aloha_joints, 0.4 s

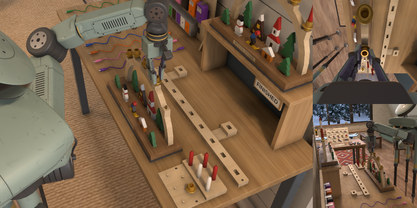R joints -57 111 65 100 63 109 60, 662 16 262, 0 0 -100, 93 -38 0, 18. Torso joints 611. Base. Camera -19 -601 1004, 54 49 -69, 68 -74 1
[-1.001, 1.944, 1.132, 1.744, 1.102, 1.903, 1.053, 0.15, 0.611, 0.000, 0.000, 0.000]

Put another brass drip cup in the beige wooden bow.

[-1.001, 1.943, 1.133, 1.744, 1.102, 1.902, 1.052, 0.28, 0.611, 0.000, 0.000, 0.000]
